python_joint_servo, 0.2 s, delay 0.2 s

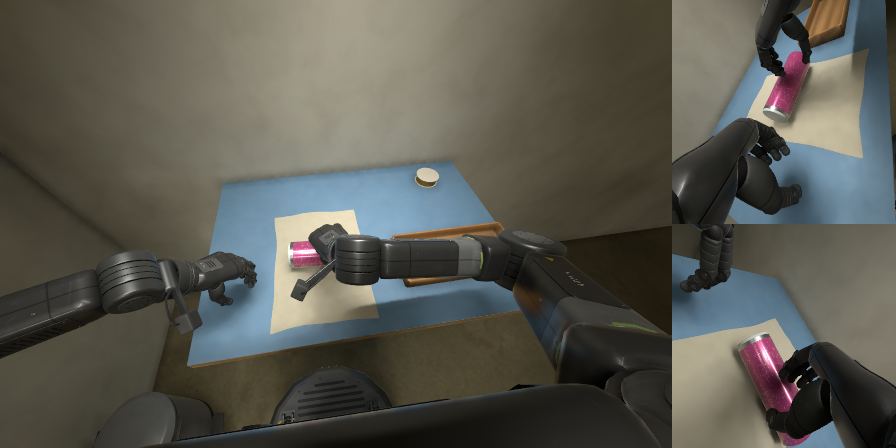R joints 54 29 -80 126 17 -88 57, 382 -25 100, 16 -10 -98, 88 46 10, 43, tips 16 19 124, 21 76 125, 4 78 125, -13 77 122, -28 78 109. L joints 55 71 -79 134 51 -47 24, 325 180 90, 0 0 -100, -69 73 0, 40, tips 15 -19 125, 21 -74 125, 4 -75 125, -12 -75 122, -28 -77 109. Torso joints 348. Base. Head -7 50. Camera 71 -8 615, 62 -8 -78, -12 -99 0
right.servo_j([0.941, 0.509, -1.392, 2.202, 0.304, -1.530, 1.001])
right.gripper.move(0.043)
right.move_thumb(0.016, 0.019, 0.124)
right.move_index(0.021, 0.076, 0.125)
right.move_middle(0.004, 0.078, 0.125)
right.move_ring(-0.013, 0.077, 0.122)
right.move_little(-0.028, 0.078, 0.109)
left.servo_j([0.957, 1.233, -1.384, 2.341, 0.891, -0.818, 0.425])
left.gripper.move(0.040)
left.move_thumb(0.015, -0.019, 0.125)
left.move_index(0.021, -0.074, 0.125)
left.move_middle(0.004, -0.075, 0.125)
left.move_ring(-0.012, -0.075, 0.122)
left.move_little(-0.028, -0.077, 0.109)
torso.move(0.348)
base.move(0.000, 0.000, 0.000)
head.move(-0.119, 0.881)

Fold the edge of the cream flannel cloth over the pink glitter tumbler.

right.servo_j([0.972, 0.698, -1.394, 2.298, 0.511, -1.269, 0.763])
right.gripper.move(0.040)
right.move_thumb(0.015, 0.019, 0.124)
right.move_index(0.021, 0.074, 0.125)
right.move_middle(0.004, 0.074, 0.124)
right.move_ring(-0.013, 0.075, 0.121)
right.move_little(-0.028, 0.077, 0.109)
left.servo_j([0.992, 1.162, -1.469, 2.316, 0.969, -0.774, 0.220])
left.move_middle(0.004, -0.074, 0.125)
left.move_little(-0.027, -0.077, 0.109)
head.move(-0.120, 0.880)
